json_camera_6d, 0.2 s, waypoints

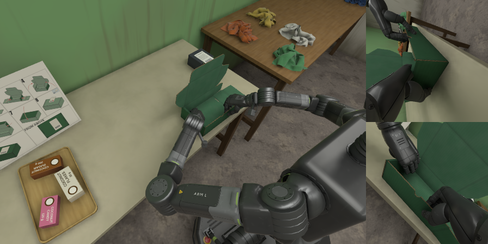R 227 -47 1088, -19 55 82, -83 -53 16, 0, tips 16 39 123, 22 52 126, 3 47 124, -13 47 122, -28 49 110. L 33 2 1067, -47 14 87, -75 46 -48, 5, tips 14 -43 123, 21 -63 123, 4 -62 125, -12 -62 121, -28 -65 109. Base. Camera 1644, 10 -60 -79
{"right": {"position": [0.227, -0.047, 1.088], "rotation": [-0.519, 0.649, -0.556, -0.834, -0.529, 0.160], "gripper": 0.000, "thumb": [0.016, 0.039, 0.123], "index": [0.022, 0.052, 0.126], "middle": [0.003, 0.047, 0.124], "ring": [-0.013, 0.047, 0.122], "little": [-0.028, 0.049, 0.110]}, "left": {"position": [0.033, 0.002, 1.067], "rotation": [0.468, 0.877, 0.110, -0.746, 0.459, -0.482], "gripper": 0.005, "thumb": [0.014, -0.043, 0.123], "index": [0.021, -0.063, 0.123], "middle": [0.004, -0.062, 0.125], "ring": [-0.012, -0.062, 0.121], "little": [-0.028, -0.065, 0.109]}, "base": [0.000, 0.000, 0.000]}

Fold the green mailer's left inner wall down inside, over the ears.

{"right": {"position": [0.227, -0.034, 1.101], "rotation": [-0.516, 0.651, -0.557, -0.840, -0.513, 0.179], "gripper": 0.000, "thumb": [0.021, 0.076, 0.102], "index": [0.018, 0.026, 0.113], "middle": [0.005, 0.038, 0.119], "ring": [-0.013, 0.047, 0.122], "little": [-0.028, 0.049, 0.110]}, "left": {"position": [0.029, 0.016, 1.083], "rotation": [0.443, 0.886, 0.135, -0.748, 0.449, -0.489], "gripper": 0.000, "thumb": [0.016, -0.054, 0.119], "index": [0.021, -0.065, 0.124], "middle": [0.004, -0.059, 0.124], "ring": [-0.013, -0.062, 0.121], "little": [-0.028, -0.063, 0.109]}, "base": [0.000, 0.000, 0.000]}
